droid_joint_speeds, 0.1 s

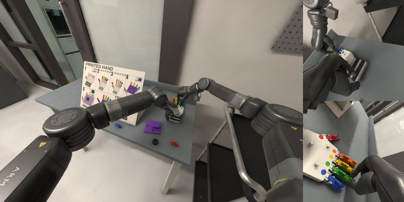R joints 90 54 -87 64 107 -46 -52, 659 -385 22, 26 -13 -96, 66 74 8, 0, tips 14 39 124, 17 55 125, 6 45 63, -10 43 56, -22 42 51. L joints 93 -10 -89 62 81 -52 8, 505 -236 27, 1 -1 -100, -42 91 -1, 6, tips 15 -32 125, 15 -63 126, 6 -44 74, -10 -40 66, -21 -40 60. Torso joints 214. Base. Head -14 32. Camera 137 -22 472, 76 -20 -62, -24 -97 3

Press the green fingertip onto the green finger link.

[0.08, 0.03, 0.01, 0.05, -0.03, -0.08, 0.05, 1.00, 0.000, 0.000, 0.000, 0.000, 0.000, 0.000, 0.000, 0.000, 0.000, 0.000, 0.000, 0.000, 0.000, 0.000, 0.000, 0.01, 0.00, 0.00, 0.01, 0.00, 0.00, 0.01, 0.94, 0.000, 0.000, 0.000, 0.000, 0.000, 0.000, 0.000, 0.000, 0.000, 0.000, 0.000, 0.000, 0.000, 0.000, 0.000, -0.001, 0.000, 0.000, 0.00, 0.00, 0.00]
